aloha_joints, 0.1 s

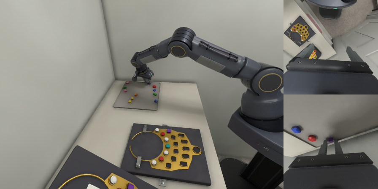R joints 50 52 -46 56 1 61 93, 145 -775 25, -46 -13 -88, 27 -96 0, 23. L joints -42 24 5 55 -17 115 42, 376 31 467, 0 0 -100, 0 100 0, 110. Torso joints 505. Base. Camera 722 -117 518, -50 -65 -57, -77 64 -5
[-0.734, 0.422, 0.089, 0.955, -0.301, 2.010, 0.725, 1.00, 0.880, 0.908, -0.796, 0.975, 0.022, 1.068, 1.622, 0.21, 0.505, 0.000, 0.000, 0.000]

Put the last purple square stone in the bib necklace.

[-0.734, 0.423, 0.089, 0.955, -0.301, 2.010, 0.725, 1.00, 0.879, 0.909, -0.797, 0.974, 0.021, 1.069, 1.622, 0.00, 0.505, 0.000, 0.000, 0.000]
